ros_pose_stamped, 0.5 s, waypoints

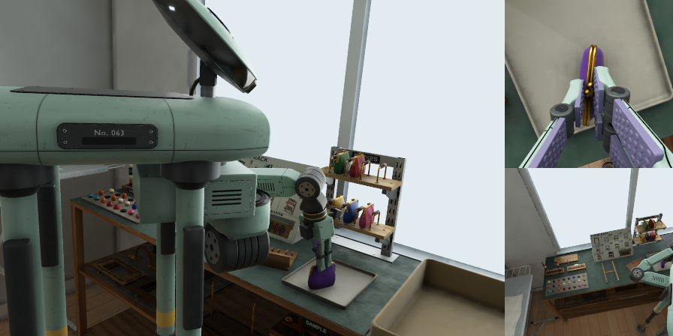R 537 147 863, 28 5 -96, 19 -98 0, 9. Base. Camera -20 -711 1354, 35 91 -23, 94 -35 6
pose: {position: {x: 0.5375, y: 0.1472, z: 0.8633}, orientation: {x: -0.985, y: -0.095, z: -0.146, w: 0.014}}
gripper: {position: 0.0085}
base: {forward: 0.0000, left: 0.0000, turn_left: 0.000}

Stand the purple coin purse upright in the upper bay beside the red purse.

pose: {position: {x: 0.5801, y: 0.1647, z: 1.0501}, orientation: {x: -0.980, y: -0.136, z: -0.143, w: 0.024}}
gripper: {position: 0.0069}
